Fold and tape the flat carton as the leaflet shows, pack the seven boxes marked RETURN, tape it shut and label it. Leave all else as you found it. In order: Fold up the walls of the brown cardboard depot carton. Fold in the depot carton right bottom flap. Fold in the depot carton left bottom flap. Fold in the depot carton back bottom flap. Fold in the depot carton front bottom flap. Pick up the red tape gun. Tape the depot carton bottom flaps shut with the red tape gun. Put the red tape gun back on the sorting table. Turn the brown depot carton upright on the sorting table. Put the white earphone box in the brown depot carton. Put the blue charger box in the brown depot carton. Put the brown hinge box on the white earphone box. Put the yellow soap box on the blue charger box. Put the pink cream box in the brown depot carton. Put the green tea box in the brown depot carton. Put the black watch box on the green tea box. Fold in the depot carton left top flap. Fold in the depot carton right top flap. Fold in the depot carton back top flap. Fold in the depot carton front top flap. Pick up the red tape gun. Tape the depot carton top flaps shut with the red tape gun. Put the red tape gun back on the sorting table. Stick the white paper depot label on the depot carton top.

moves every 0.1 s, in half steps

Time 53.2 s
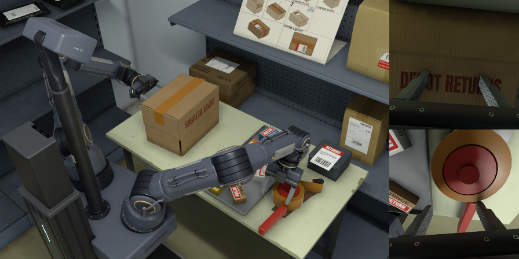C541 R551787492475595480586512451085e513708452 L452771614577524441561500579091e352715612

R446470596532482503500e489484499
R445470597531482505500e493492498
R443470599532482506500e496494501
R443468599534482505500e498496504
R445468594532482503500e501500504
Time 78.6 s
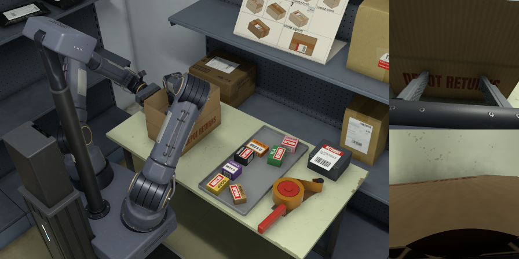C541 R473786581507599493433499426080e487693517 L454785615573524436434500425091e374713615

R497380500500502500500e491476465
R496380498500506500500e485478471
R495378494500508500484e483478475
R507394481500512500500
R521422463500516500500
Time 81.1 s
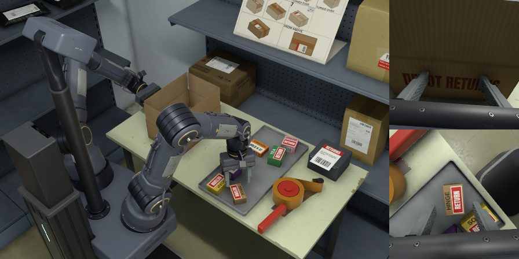C541 R522785504502599490402499479064e479680463 L454785615573524436434500425091e374713615

R497522500
R499546501
R500554500
R499552499
R499540499e530512516
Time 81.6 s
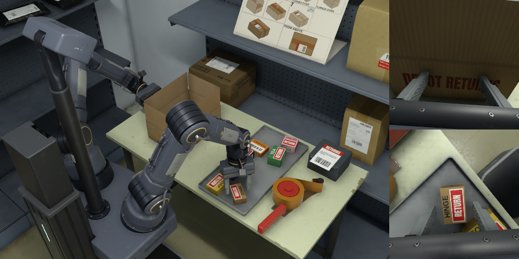C541 R522796505501599490402499479064e485682468 L454785615573524436434500425091e374713615

R500530500e525512510
R499516499
R499504499
hold
R500498500500500500475
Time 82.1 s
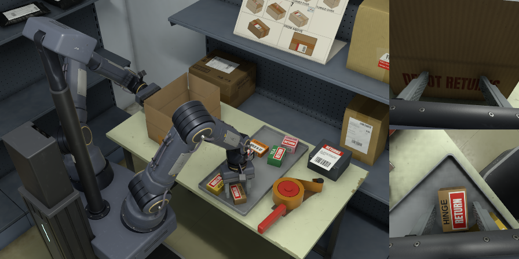C541 R522800505502599490402499479064e488683469 L454785615573524436434500425091e374713615

hold
hold
R499500499
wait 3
R499500499500500500494
hold
hold
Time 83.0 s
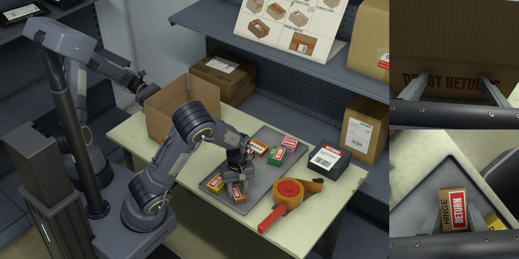C541 R522800505502599490402499479043e488683469 L454785615573524436434500425091e374713615

R499462501
R496426511500498500500
R489414536500492500500
R483420563500488500500
R481426587500482500500
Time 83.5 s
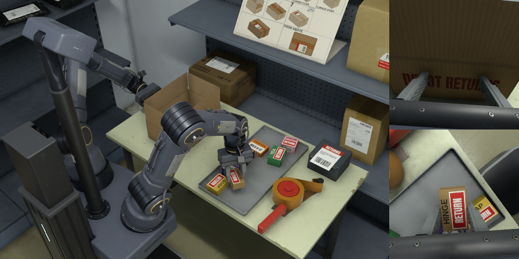C541 R520783512502599490403499474043e481681466 L454785615573524436434500425091e374713615

R475430602500478500500
R472432605500478500500
R472432605500480500500
R474432606500480500500
R474432606500478500500
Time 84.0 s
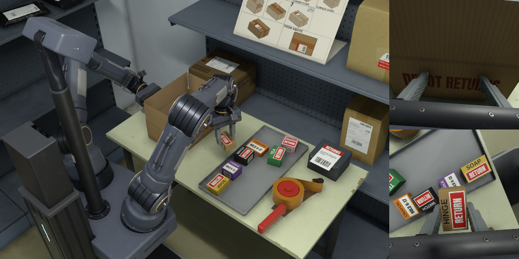C541 R513764542504599490410499456043e486682477 L454785615573524436434500425091e374713615

R474436603501478499500
R472436607501478499500
R468446606500480500500
R462456611501480501500e511528594
R456468611503480500500e502534599
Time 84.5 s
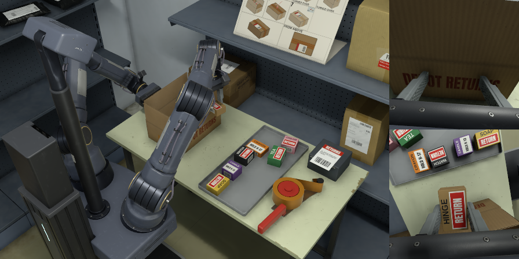C541 R504749572506599491421499438043e489687499 L454785615573524436434500425091e374713615

R455478609501482499500
R452486609501482499500
R454500602500484500500
R464526577500488500500
R478554551503492500500
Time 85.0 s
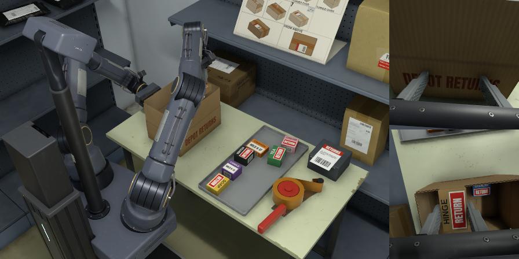C541 R492749600507599491432498427043e483699526 L454785616573524436434500425091e374713615

R494582524503496500500
R503604503e525518504
R505608493e528520502
R505604493e524522506
R503594495
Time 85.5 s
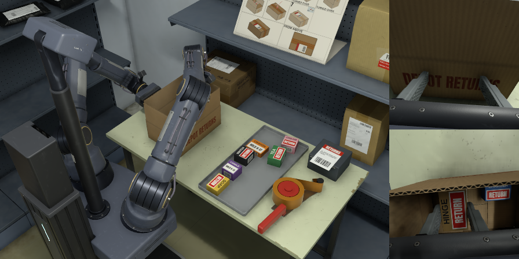C541 R492773603507599492433499426043e488704529 L454785615573524436434500425091e374713615

R502584496
R502564496
R500538497501500499513
R500516497
R500504497
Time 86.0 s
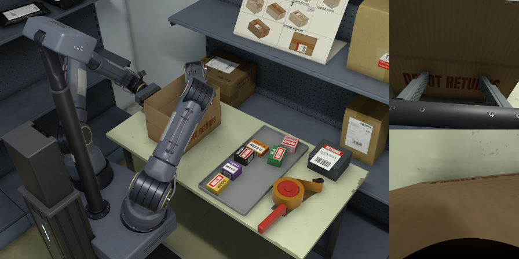C541 R492792602508599493433500426053e490708532 L454785615573524436434500425091e374713615

hold
hold
hold
hold
R499452499
R499404499500498500500
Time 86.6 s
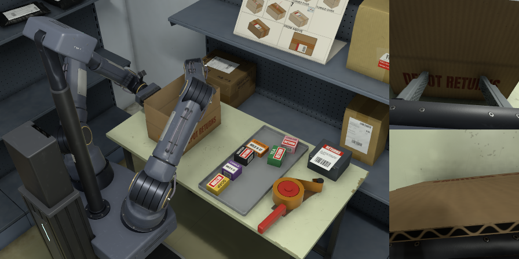C541 R492788602508599493433500426056e489707531 L454785616573524436434500425091e374713615

R496384498500494500500e488474484
R495384497500490500500e488480487
R491388492500482500500
R490392485499476501513
R502412466499468501500
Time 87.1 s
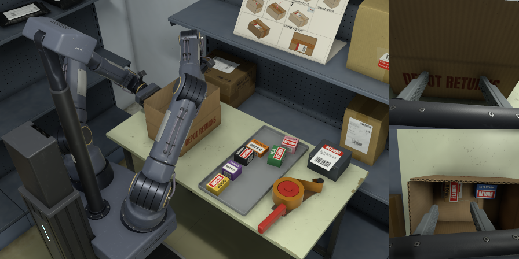C541 R490754600509599494446499416056e485699526 L454785615573524436434500425091e374713615

R515440444500462500500
R532470418500456500500
R541494402500450500500
R543512395500448500500e534468390
R538522392500450500500
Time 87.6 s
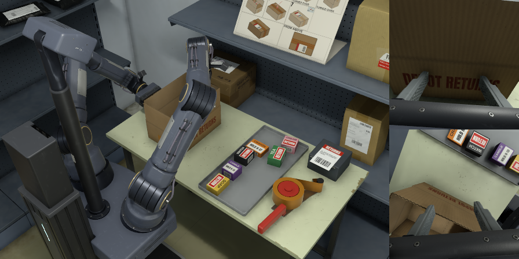C541 R500751576511599499489500401069e491689501 L454785615573524436434500425091e374713615

R528532395499452501500
R518542396499452501500
R510552397500454500500
R505558400500454500500
R502560402499454501500
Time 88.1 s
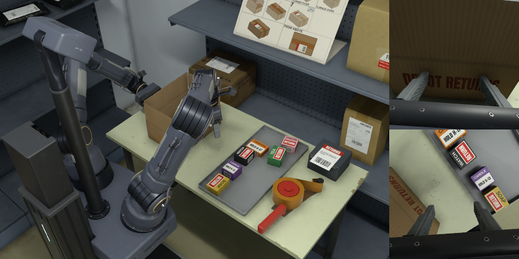C541 R504765548510599504534500406069e488683474 L454785615573524436434500425091e374713615

R505562400499454501500
R503562398500454500500
R502560400500454500500
R502560400499454499500
R504554408499458499500
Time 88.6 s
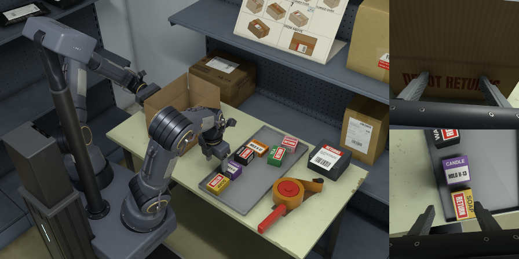C541 R505782521508599507570500429069e474679459 L454785615573524436434500425091e374713615

R501532443499474501500
R500510479
R500500497500498500500
hold
hold
R497522500
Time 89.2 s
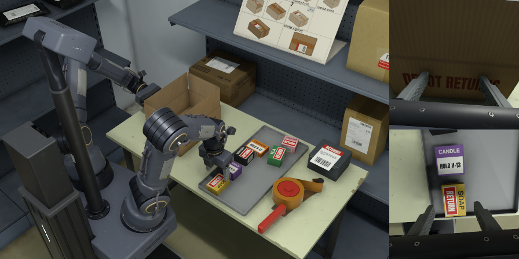C541 R505785516507599508575500434069e471679457 L454785615573524436434500425091e374713615

R499544499
R501552499
R500550500
R497540500
R499528499
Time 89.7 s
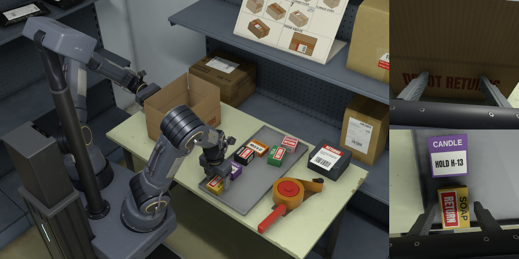C541 R505797517507599508575500434069e482681463 L454785615573524436434500425091e374713615

R499514499
R499504499
hold
R499498499500500500477
hold
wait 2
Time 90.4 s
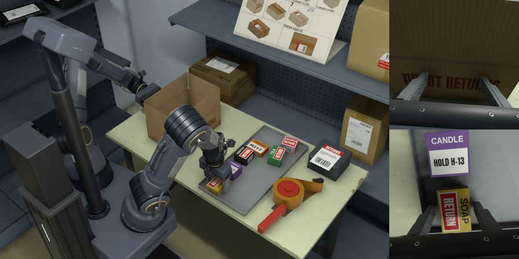C541 R505799517507599508575500434069e484682464 L454785615573524436434500425091e374713615

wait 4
R500500497500500500494
hold
hold
R499464501500502500500
R497426508500506500500
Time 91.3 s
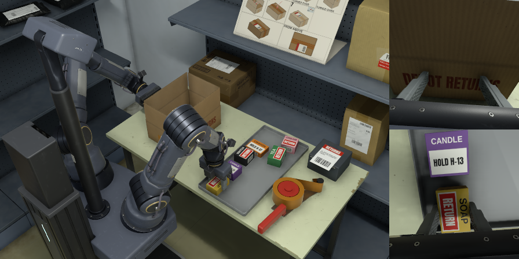C541 R505797517507599508575500434050e481681462 L454785615573524436434500425091e374713615

R490410525500520500500
R485414543500538500500
R479414558500554500500
R476414569500564500500
R473416575500566500500
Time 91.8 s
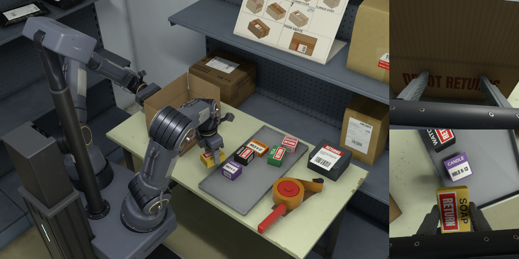C541 R501775527509599505550499413050e475679460 L454785615573524436434500425091e374713615

R473414578500568500500
R473420575500568500500
R468424576501566499500
R461436580501562499500
R453448582501558501500e534516587
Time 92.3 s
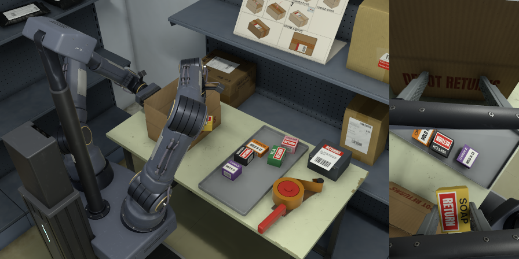C541 R493753549511599498489499401050e485681475 L454785615573524436434500425091e374713615

R445462589501556501500
R439476591501550499500
R434490591501546499500
R438506581501540499500
R458532558501530499500
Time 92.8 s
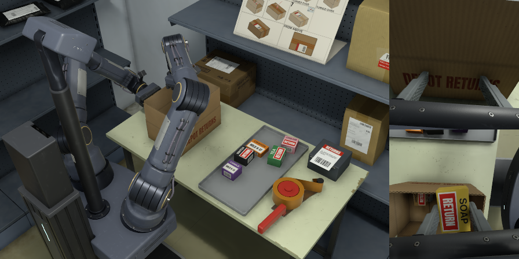C541 R475746576508599493441499419050e486686503 L454785615573524436434500425091e374713615

R474558537501520501500
R489584515501510501500e514522531
R501600499
R506604495
R505600493
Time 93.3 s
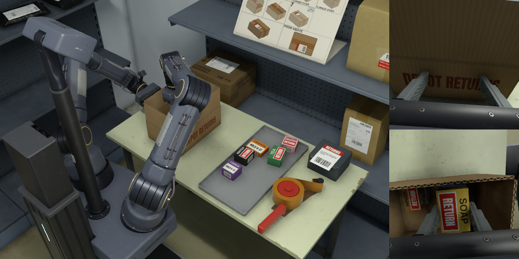C541 R472770581508599492434499425050e488692512 L454785615573524436434500425091e374713615

R503592495
R502580496e515524526
R500558497e513522521
R500536497500500500513e506514513
R500516497
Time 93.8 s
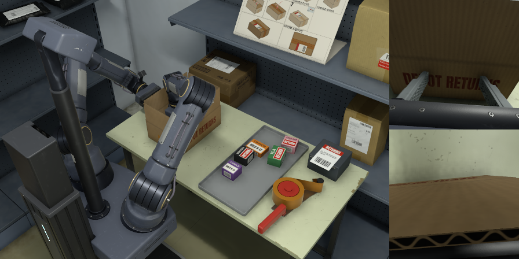C541 R473790581507599492434499425050e491697518 L454785615573524436434500425091e374713615

hold
hold
hold
hold
R499450499
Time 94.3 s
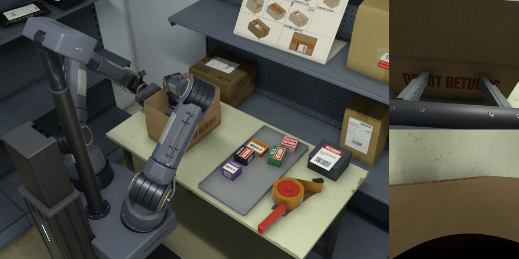C541 R473789580508599492434499425063e491697518 L454785615573524436434500425091e374713615

R497402500
R497384503503494500500
R502384506500486500500e493482477
R509388508500476500500e497490484
R517394507500468500514e497492487
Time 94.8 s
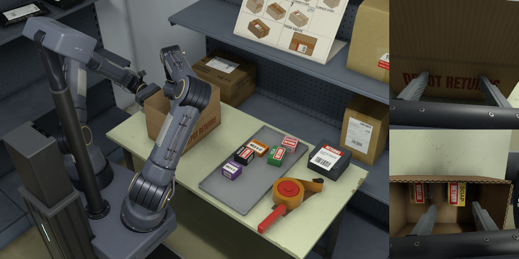C541 R473761582508599494442500419063e488691511 L454785615573524436434500425091e374713615

R537418497500460500500
R565448485500452500500
R592480474499446499500
R610500467499440499500
R615516464500440500500
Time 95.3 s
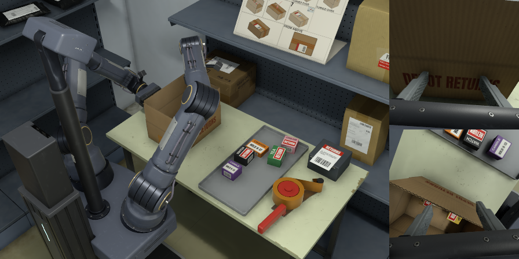C541 R496750577510599498490499400077e493690501 L454785615573524436434500425091e374713615

R615524467500442500500e545516457
R611532474500448500500e544522469
R609540478500452500500e542526478
R607544480500454500500e542530484
R606546481501456499500e542536490
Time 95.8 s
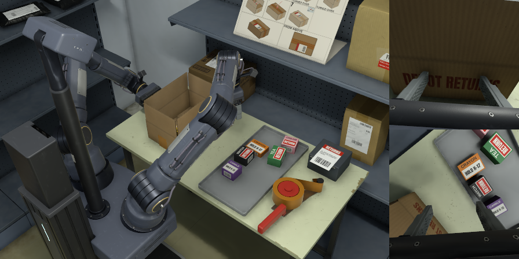C541 R526760571509600503537500407077e505696493 L454785615573524436434500425091e374713615

R603548484500456497500e543540494
R606550484500456497500
R603548484500458500500
R607550482500456500500
R606548484501456499500
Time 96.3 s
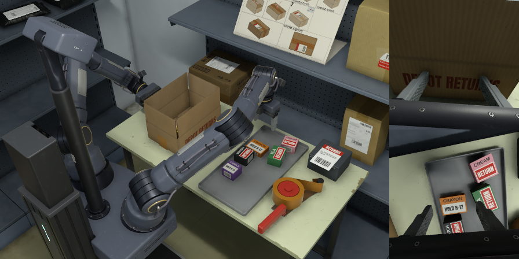C541 R556774567507599507571500430077e517708492 L454785615573524436434500425091e374713615

R606548484501456499500
R605548482499456499500
R596546485499460499500
R557528489501476499500
hold
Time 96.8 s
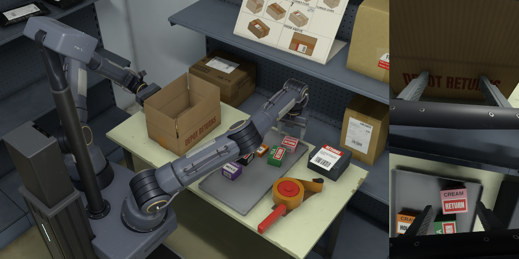C541 R578785563504600509589500455077e525725498 L454785615573525436434500425091e374713615

hold
R499496501
hold
hold
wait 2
R497496500
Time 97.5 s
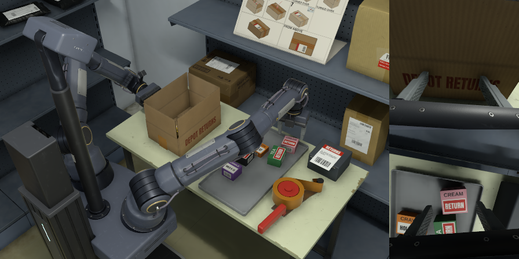C541 R578785564505599509589500455077e525725498 L454785615573524436434500425091e374713615

hold
hold
hold
R499518499
R499538501
R499546501e510526499
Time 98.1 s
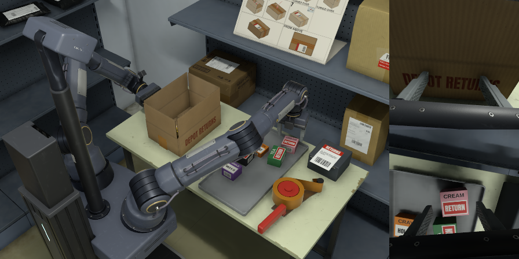C541 R578789564505599509589500455077e525726498 L454785615573524436434500425091e374713615

R497542500
R497536497
R499522499
R499512499
hold
